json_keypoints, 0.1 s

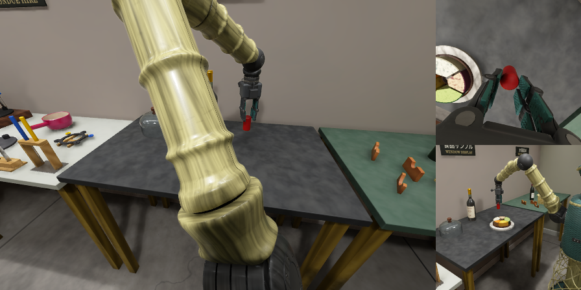R 202 -854 179, -1 -2 -100, -88 -48 1, 35. Base. Head -70 32. Camera 80 -108 493, 29 -79 -54, -94 -34 -1
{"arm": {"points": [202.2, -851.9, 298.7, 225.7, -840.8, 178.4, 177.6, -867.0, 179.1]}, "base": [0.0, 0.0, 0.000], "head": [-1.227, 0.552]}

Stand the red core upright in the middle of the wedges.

{"arm": {"points": [237.2, -795.0, 299.7, 258.3, -784.4, 179.6, 215.2, -807.9, 179.9]}}
